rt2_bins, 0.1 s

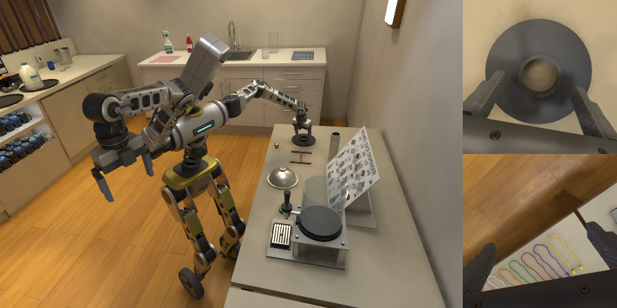R 345 -429 515, 0 0 -100, -10 100 0, 110. L 141 742 55, 0 26 -97, 100 1 0, 82. Base. Camera 933 -606 941, -62 56 -55, 71 70 -8

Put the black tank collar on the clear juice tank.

0 128 128 128 128 128 128 0 128 130 122 128 128 128 65 128 128 128
